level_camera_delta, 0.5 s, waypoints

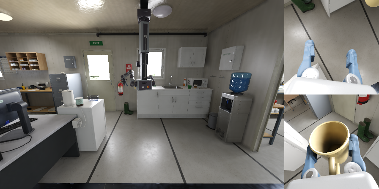R -134 369 2360, -81 37 45, 49 0 87, 71. L -363 337 2274, 24 86 45, 76 12 -64, 72. Base. Camera 1425, 0 24 97, 100 0 0

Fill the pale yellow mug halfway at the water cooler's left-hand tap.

R501500500500500500491 L501500500500500500500 B489363371
